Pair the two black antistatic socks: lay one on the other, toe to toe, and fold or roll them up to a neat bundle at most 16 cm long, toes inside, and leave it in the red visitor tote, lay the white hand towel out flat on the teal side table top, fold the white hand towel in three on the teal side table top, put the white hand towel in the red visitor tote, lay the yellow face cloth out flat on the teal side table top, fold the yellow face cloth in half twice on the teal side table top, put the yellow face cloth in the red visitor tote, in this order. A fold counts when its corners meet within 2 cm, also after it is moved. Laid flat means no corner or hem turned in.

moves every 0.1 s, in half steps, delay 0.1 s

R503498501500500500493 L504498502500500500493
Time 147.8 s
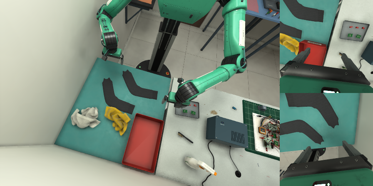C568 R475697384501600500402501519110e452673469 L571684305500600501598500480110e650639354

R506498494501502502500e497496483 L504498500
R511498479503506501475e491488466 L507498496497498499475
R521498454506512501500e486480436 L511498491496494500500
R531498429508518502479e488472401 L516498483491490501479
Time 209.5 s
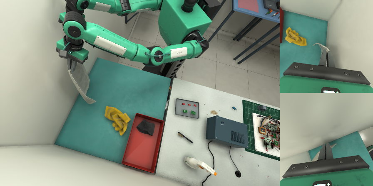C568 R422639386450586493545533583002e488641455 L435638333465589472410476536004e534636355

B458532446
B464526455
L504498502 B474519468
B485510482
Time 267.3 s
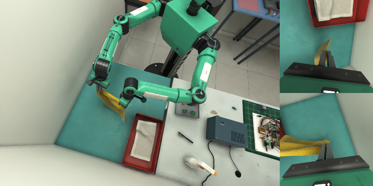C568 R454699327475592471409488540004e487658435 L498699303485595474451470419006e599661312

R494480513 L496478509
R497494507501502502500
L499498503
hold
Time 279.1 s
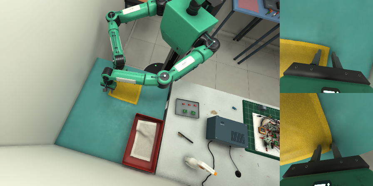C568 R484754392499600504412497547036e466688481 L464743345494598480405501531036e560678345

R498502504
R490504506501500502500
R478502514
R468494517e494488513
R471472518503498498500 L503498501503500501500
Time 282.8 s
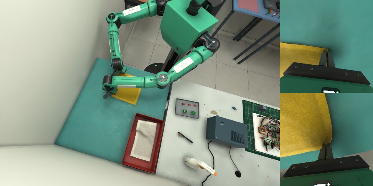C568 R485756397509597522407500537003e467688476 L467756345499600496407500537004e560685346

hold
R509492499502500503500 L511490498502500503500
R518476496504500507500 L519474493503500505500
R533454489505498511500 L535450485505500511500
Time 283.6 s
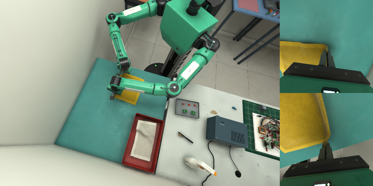C568 R495745393496596527407486535003e469681467 L477744341486599501408486536004e578682327

R581480468514496534500e556422382 L589476468514500534500
R583500470513496532500e571442383 L589498468514500534500e645526445
R579516472514496529500e583458387 L587518469514502534500e641532462
R571528474512496528500e586486399 L578530475512502530500
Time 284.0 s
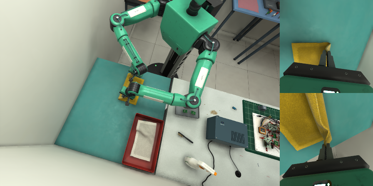C568 R512740386473589536413461530003e480665443 L495739334463592510414462535004e608685311

R563532477510496527500e582512416 L571534477511500526500e569522490
R550528483508496521500e570524438 L555530482509500522500e588526497
R539522487505498516500e558520452 L544524487507500519500
R528516492505498511500e540518470 L532518492504500514500
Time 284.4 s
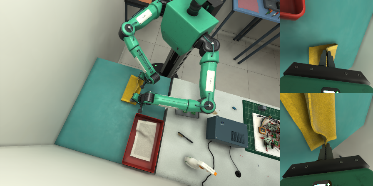C568 R527747380454578543422442523003e500666423 L511747328444581519425441531004e636692308

R518510496503498508500 L518510496503500508500
R507504500 L509504499
hold
hold
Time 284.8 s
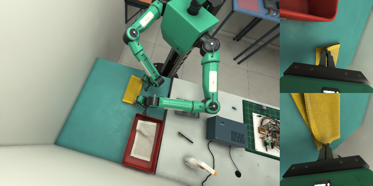C568 R530749379450575543425438521003e503667420 L515749327440578520428437529004e640693309

L499498503
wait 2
R498498504 L499498503
L499498506
R499500506
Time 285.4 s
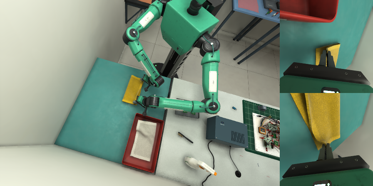C568 R530749379450575543425438521003e503667420 L515749326441578520428437529004e640693308

hold
hold
hold
R501494502500500500525 L499492503500500500524
R501488502 L499488503
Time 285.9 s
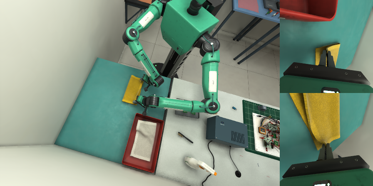C568 R530749380450575543425438521003e503667421 L515749327441578520428437529004e640693309

R499486503 L499486503
R499488503 L501488502
hold
R501496502
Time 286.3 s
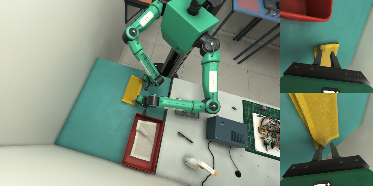C568 R530747380450575543425438521028e502666421 L514747327441578520428437529028e640692308

hold
hold
R509494499 L508494502
R518488496500500500503 L518488498498502501503
R528476492497502492500 L529476494497502495500
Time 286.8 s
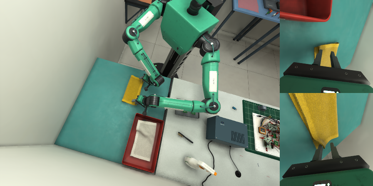C568 R530747379450575543425438521028e503666420 L515747327441578520428437529028e640692308

R530466491493502485505 L534468493493500485504
R506460499491504478500e470470521 L524464497491502478500e499484494
R478460507489504471500e452450540 L513464506489504474500e469474491
R440464516490502473500e434454557 L507472515488508477500
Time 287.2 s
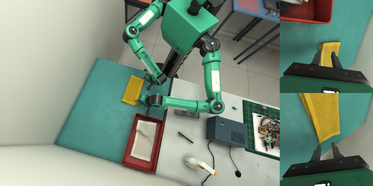C568 R535741377459581541419446525036e501663422 L521741325448584517423445533035e643688307

R409470524495500480500e429472568 L503480520490514485500
R392476527498500482500e429486575 L501490525495516492500
R389478527499498484500e436492575 L501490525496516493503
R386476529499498487500e443488575 L501490525496516493500
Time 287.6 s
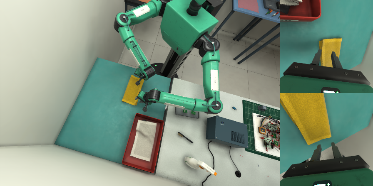C568 R514734382475589537411464527036e483654441 L522737329461591515421458544035e636683306

R384476530499498487500 L501492528497518495500
R384476530499498487500 L501490528497518495500
R386478529499498487500 L501490525497516495500
R386476529497498488500 L500490526497516495500
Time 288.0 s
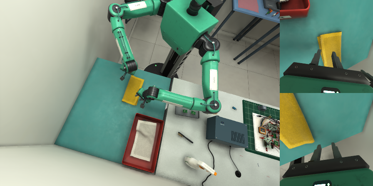C568 R489729387484592536407474526036e473653456 L522735334467593518426463555038e632682306

R390478528498498489500e477498547 L501492528497518495500
R405480526498498489500e485496533 L501492535494522494500
R429484518499500491500 L502494541490528495500
R458490512500500496500 L502496556484538493500
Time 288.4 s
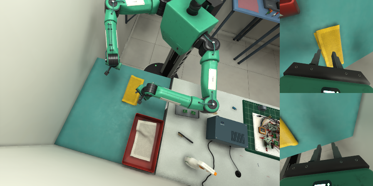C568 R469725392491593535405482525036e469652464 L522734339472594519432467565038e629681306

R483494506 L501496566481544493500
L500498573480548491500
L502498574480550491500
L503500576482552490500
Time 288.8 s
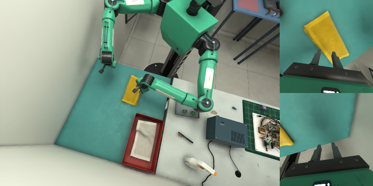C568 R463724393493593535405484525036e468652466 L522733352483598513455480587038e618680308

L502504574484552489500
L503512576483550492500e428488524
R501498502 L504522578481550493500e426496529
L505530577481548496500e430504532
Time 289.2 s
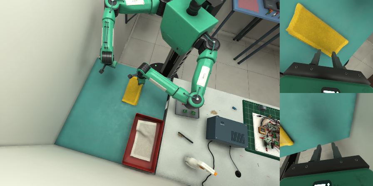C568 R463724393493593535405483525036e468652466 L523735368493600505491495599038e603677312

L508536573482544497500
L505528553486534497500
L503516536492522498500
L502508518497510499500
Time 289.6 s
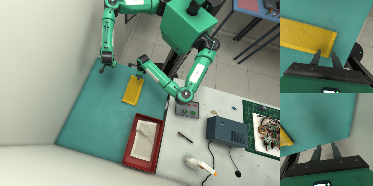C568 R463724394493593535405483525036e468652466 L524742382496600493523508597038e589678318

hold
L503498501500500500500
hold
hold
hold
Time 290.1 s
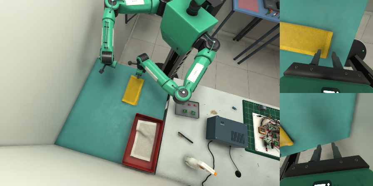C568 R463724394493593535405483525036e468652466 L524743385496600492527509596038e587679320

R503498501
L503498498
hold
hold
hold
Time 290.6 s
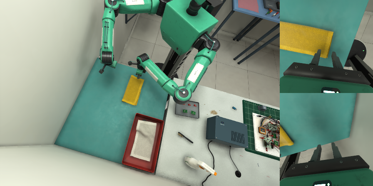C568 R463724393493593535405483525036e468652466 L524743384496600492527509596038e588679319

L501510502
L501524502
R503498501 L503540501
L503548498
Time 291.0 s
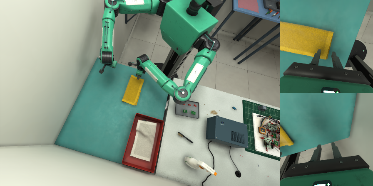C568 R463724393493593535405483525036e468652466 L524746384496600492527509596038e588680320

L502544499500498500500
L502534499
L503522501
L503510501
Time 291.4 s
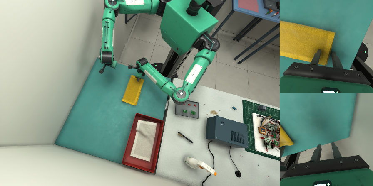C568 R463724393493593535405483525036e468652466 L524756384497600492526509596038e588686321

L501504502
hold
hold
L501504497500500500492
L500504493502500499482
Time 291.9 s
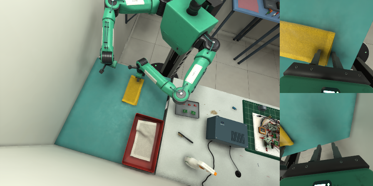C568 R463724393493593535405483525036e468652466 L524756384496600491526509596038e588686321

L499502491502500499500
L500504493502500499490
L499504491
L499504491500500500494
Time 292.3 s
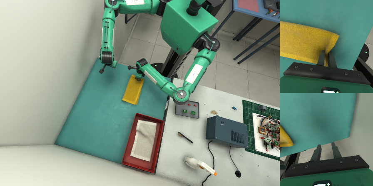C568 R463724393493593535405483525036e468652466 L523755382497600492526509596011e589685320

L500504488500500500494
L498504489
L500504493
hold
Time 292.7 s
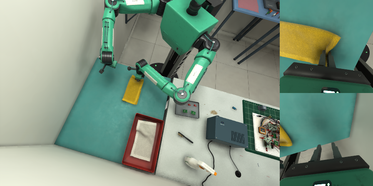C568 R463724393493593535405483525036e468652466 L523755380497600492527509596006e590685320

hold
hold
L500490496502500499500
L497474488506500499500
L493452474512498497500
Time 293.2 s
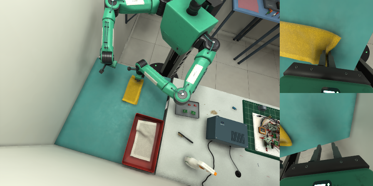C568 R463724393493593535405483525036e468652466 L523754379497600493527508596006e591684319

L491438459520498495500
L485438441529496494500
L482450429535496492500
L479466421539496490500
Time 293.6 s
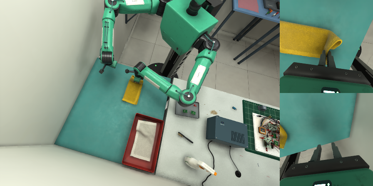C568 R463724393493593535405483525036e468652466 L520742369501599510524490596006e599680314

L477480418539496490500
L477498418540496492500
L478512419540496492500
L480524423538496493500
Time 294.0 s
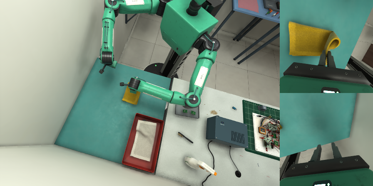C568 R463724393493593535405483525036e468652466 L515739353507593535521464591006e602683313

L482528429534496493500
L484524440529496494500
L487514452523496495500
L492506468517498497500
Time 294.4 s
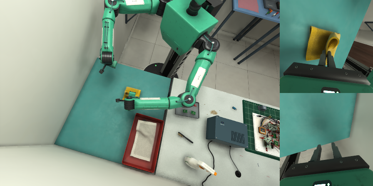C568 R463724393493593535405483525036e468652466 L510745338511580559516440579006e598689317

L496500482511500498500
hold
hold
hold
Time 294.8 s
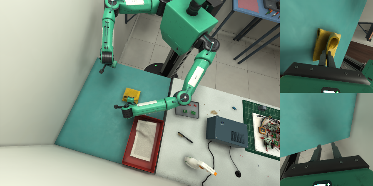C568 R463724393493593535405483525036e468652466 L509745333512574566514433573006e593691319

hold
L501494502500500500522
L501488502
L501486502
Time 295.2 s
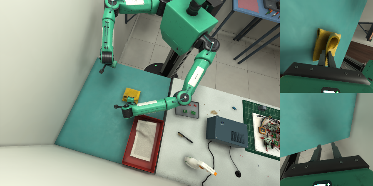C568 R463724393493593535405483525036e468652466 L509745333512574566514433573018e593690319

L501488502
L501490502
hold
hold
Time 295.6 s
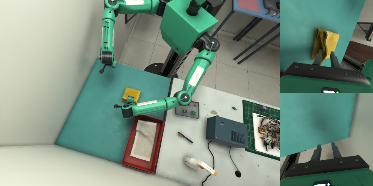C568 R463724393493593535405483525036e468652466 L509743332512574566514433573028e593689319

hold
L500494493
L499488484498500501504
L496478474492500503500
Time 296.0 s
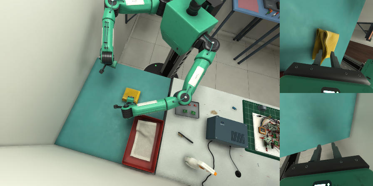C568 R463724393493593535405483525036e468652466 L508742331511575566514433573032e592689319

L495472473482500504509
L498470485466502507500
L501470506456504509508
L507484534450506510500
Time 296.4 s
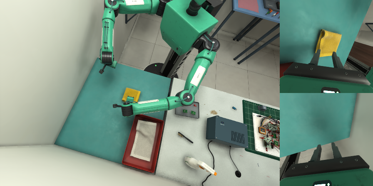C568 R463724393493593535405483525036e468652466 L507737327509585551517448584049e594684317

L509498556446506512500
L511508571446506512500
L514512579447508514500
L514514579449508513500
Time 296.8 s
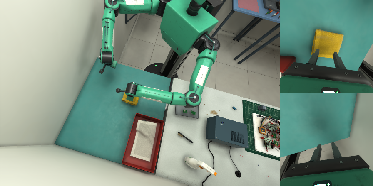C568 R463724393493593535405483525036e468652466 L509737339502599513524487596049e600677313

L514512571455506511500e473478510
L512510554466506509500
L508506532478504507500
L506502517489502502500
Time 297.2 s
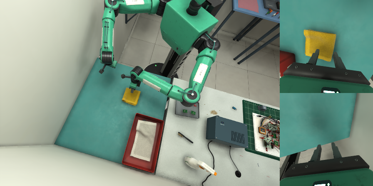C568 R463724393493593535405483525036e468652466 L512740352493598482529520594049e596672314

hold
hold
hold
L501510502500498500500
L501524502
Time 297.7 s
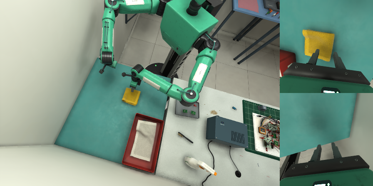C568 R463724393493593535405483525036e468652466 L512740353493598480529521593049e595672315

L501542502500496500500
L502552499500496500500
L502550499500496500500
L501538502
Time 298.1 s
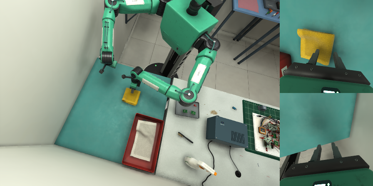C568 R463724393493593535405483525036e468652466 L512750353494598480526521594049e594678316

L501524502
L501512502
hold
hold
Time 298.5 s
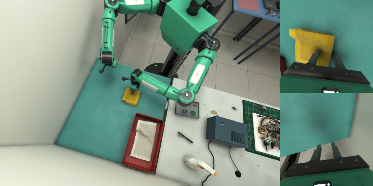C568 R463724393493593535405483525036e468652466 L512755353494598480526521594049e594680316

hold
L501502497502500499488
L500502493502500499476
L499500491
L500502493500500500490
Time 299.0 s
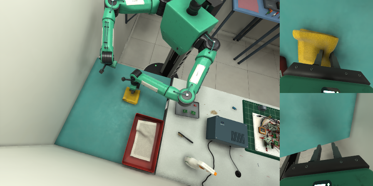C568 R463724393493593535405483525036e468652466 L512754352494598480526521594025e594680316

L501502490500500500490
L501502490500500500491
L500502488500500500492
L500502488500500500494
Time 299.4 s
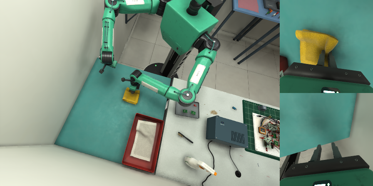C568 R463724394493593535405483525036e468652466 L511754350494598480526521594012e595679316

L500502493500500500494
L501504497500498500495
L502504499500500500495
L502504499500500500495
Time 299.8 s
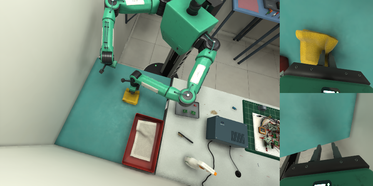C568 R463724393493593535405483525036e468652466 L511754349493598480525521594010e595679316

hold
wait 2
L501486494
L500466488
L500436477
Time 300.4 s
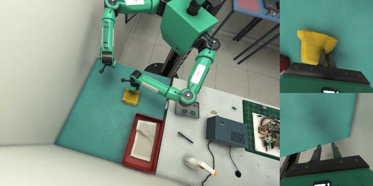C568 R463724393493593535405483525036e468652466 L511752348493598480525521594009e595679316

L499410465
L504400446498500504500
L509408431497500507500
L514416416498498508500
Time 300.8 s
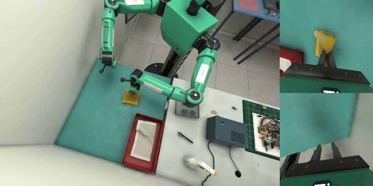C568 R463724393493593535405483525036e468652466 L511732336491597480525522594009e602668311

L516420408496498509500e553462479
Re501504494 L518422404496498509500e553462483
L518424404496498509500
L518430404496498509500
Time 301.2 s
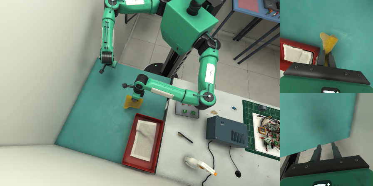C568 R463724393493593535405483525036e468652466 L514717318486597478522525594009e612662308

L518438400495498510500
L520458396495498510500
L520476389495498510500
L521490383495498510500
